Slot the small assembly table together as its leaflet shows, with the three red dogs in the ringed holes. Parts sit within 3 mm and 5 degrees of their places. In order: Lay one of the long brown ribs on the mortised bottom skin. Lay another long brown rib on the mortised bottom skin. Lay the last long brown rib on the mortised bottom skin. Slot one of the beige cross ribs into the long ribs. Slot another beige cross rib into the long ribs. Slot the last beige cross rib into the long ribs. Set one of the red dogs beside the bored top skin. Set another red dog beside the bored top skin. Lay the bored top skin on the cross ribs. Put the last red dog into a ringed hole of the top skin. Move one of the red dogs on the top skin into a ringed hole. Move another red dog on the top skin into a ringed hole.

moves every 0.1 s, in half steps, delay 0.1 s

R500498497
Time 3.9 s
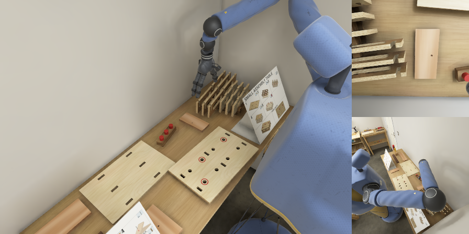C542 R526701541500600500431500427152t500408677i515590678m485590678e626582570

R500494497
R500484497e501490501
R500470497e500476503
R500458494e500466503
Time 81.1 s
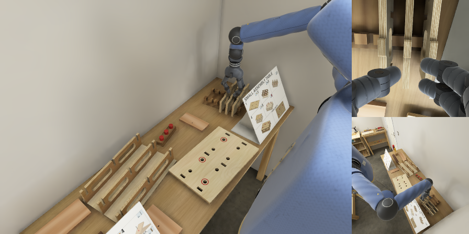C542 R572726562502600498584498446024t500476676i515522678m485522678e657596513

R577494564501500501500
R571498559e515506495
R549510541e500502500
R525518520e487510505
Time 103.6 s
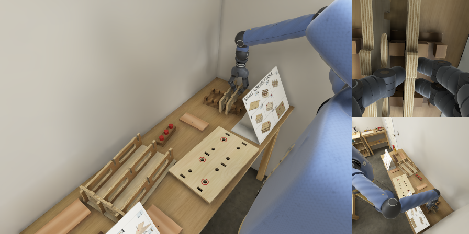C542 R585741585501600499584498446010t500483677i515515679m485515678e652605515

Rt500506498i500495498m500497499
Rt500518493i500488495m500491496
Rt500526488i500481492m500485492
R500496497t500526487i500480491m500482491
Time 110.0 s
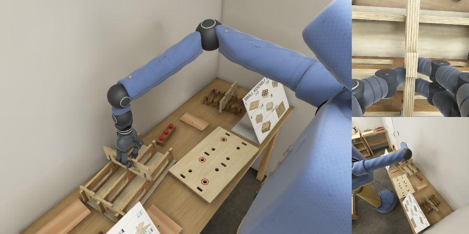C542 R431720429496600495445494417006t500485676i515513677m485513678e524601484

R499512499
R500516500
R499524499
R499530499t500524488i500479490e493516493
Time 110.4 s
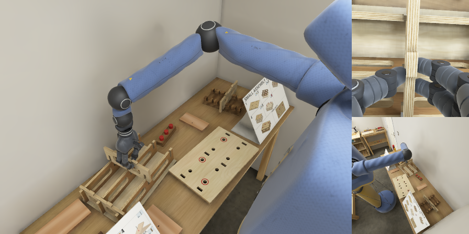C542 R431723429495600495445493417006t500485676i515513677m485513677e523603484

R499532499i500480491
R500522497
R501518499
R503516500
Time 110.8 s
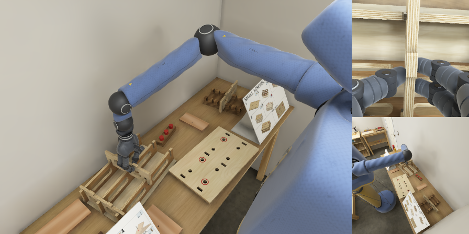C542 R431729429496600495445494417006t500485676i515513677m485514677e522606483

R501512501
R500510500
R500514500
R500514497
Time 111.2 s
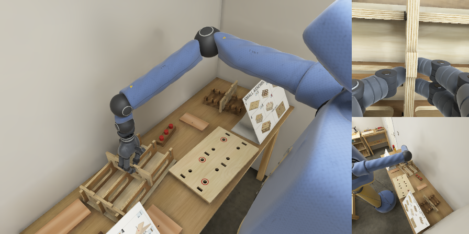C542 R431732429496600495445493417006t500485676i515513677m485514677e523608483

R500518497
R500528497
R499536499
R499540499
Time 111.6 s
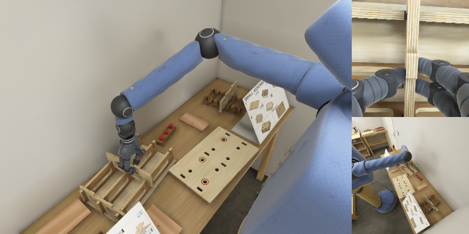C542 R431734429495600495445493417005t500485675i515513677m485514677e523609483

R500538497
R501534496
R500516497i500492497m500479491
R500510500t500515492i500490495m500481492
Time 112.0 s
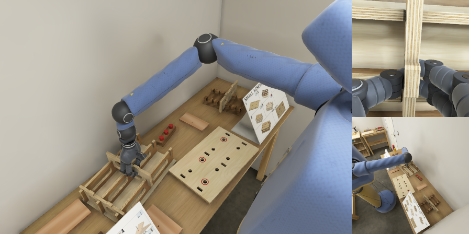C542 R431742429495600495446493416000t500494672i515503674m485510676e522615483

R500510500t500516491i500489495m500484493
R501510501t500516492m500485494
R501510501e493502493
R501510501i500488495m500485494
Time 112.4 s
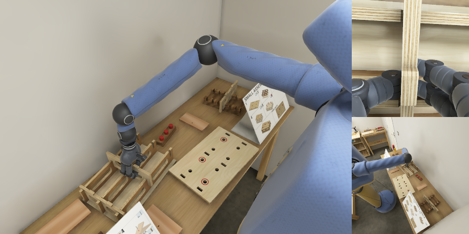C542 R431744429495600495446493416000t500496672i515504674m485508675e522616482

R501508501t500515491
R501506501t500516491i500486494
Rm500487495
R501502501
hold
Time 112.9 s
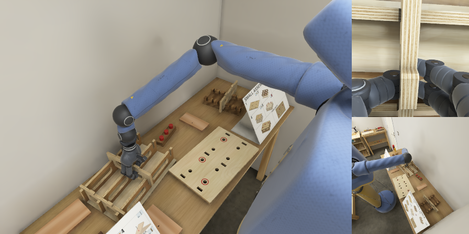C542 R431745429495600495446493416000t500497672i515504675m485506675e521616482

hold
R501500501501502499500t500512493i500489495m500491496
R501498501t500504498i500496499m500497499
R501496501t500499500i500501500m500501500
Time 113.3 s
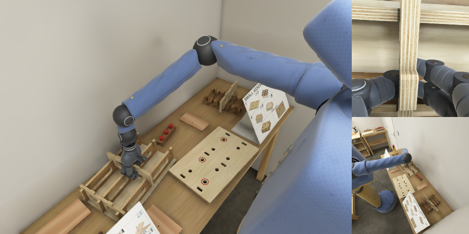C542 R431745429495600495445493417000t500497672i515504675m485505675e521616482

R503496503t500498500i500502500m500502500
Rt500497500i500503500m500503500
R503496503t500495500i500503500m500504500
R504496501t500485503i500513502m500514501
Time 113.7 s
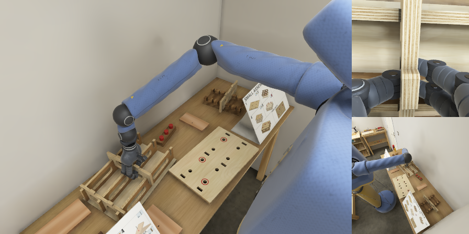C542 R431745430496600495445494417000t500495672i515507675m485509676e522616482

R503496500t500483504i500514503m500516502
R501498501t500482504i500511502m500512501
R501498501t500490502i500506501m500504501
Rt500497501
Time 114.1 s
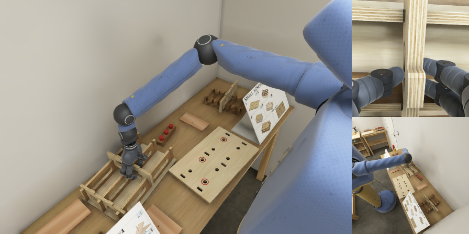C542 R432745431496600495445494417021t500478675i515520677m485524677e522616483

hold
Ri500501500
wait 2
R500482497
R500462497
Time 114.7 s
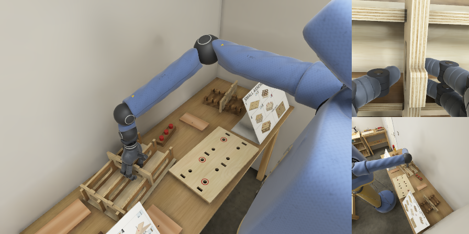C542 R432745431496600495445494417026t500475676i515523678m485524678e522616483

R499444499
R493434502501500499500
R478440512504498496500
R464452521507498493500e465464467
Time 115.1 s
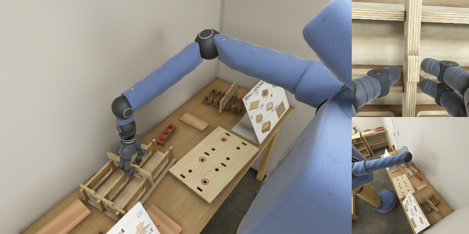C542 R431734431496600496445494417026t500475676i515523678m485524678e523609484

R462464520505498494500e464468463
R472476512504498496500e472482471
R486486506
R499496501501500499500
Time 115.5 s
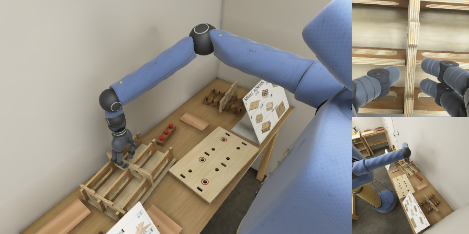C542 R424726436500600499446499416026t500475676i515523678m485524678e517602478

hold
hold
R500498497501500501500t500504500i500496500m500496500
R498500496
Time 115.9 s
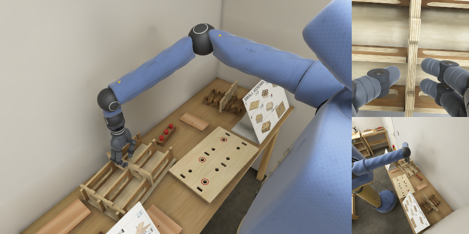C542 R424726436501600500446500416026t500475676i515523678m485524678e517602477

R498500496501500501500t500505500i500496500m500496500
R500500497t500505500i500496500m500496500
R501500499t500504500i500496500m500496500
R501502496t500505500i500496500m500496500
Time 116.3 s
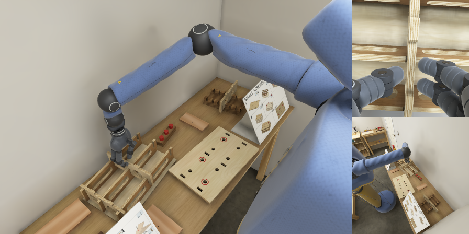C542 R424726436500600500446500416016t500481676i515519678m485519678e516602477

R501504496t500504500i500495500m500496500
R500504497t500504500i500495500m500496500
R500506497t500504500i500495500m500495500
R500508497t500504500i500495500m500495500
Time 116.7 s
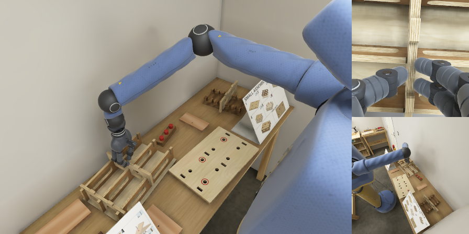C542 R424727436500600500446500416005t500486676i515513678m485515678e516603477

R500508497t500504500i500495500m500495500
R500508497t500503500m500495500
R500508497t500502499i500498499m500499499
R501510499t500509495i500492496m500493496
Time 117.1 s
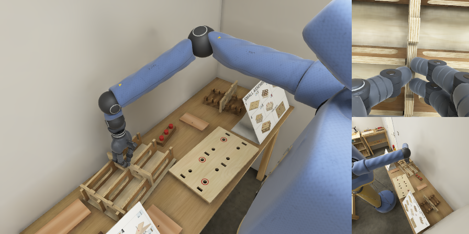C542 R424729436500600500446500416000t500491676i515509678m485509678e516604477

R501510499t500520489i500483492m500484492
R501508499t500523487i500479490m500480491
hold
R501500499
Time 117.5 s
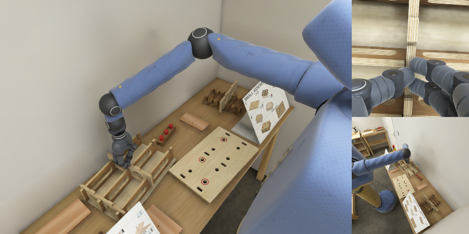C542 R424732436500600500446500416000t500494675i515508678m485508677e516606477

hold
hold
R503504500
R501512501
R501516501
